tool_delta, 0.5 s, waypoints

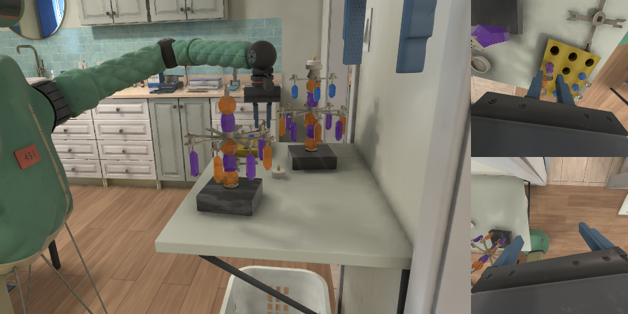R 145 20 367, 0 100 0, 9 0 -100, 110. L 77 252 1063, 0 100 0, -100 0 8, 26. Base. Camera 345, -1 32 95, 100 4 0

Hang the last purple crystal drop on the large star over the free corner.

R500500500500500500500 L500500501500500500487 B500500500
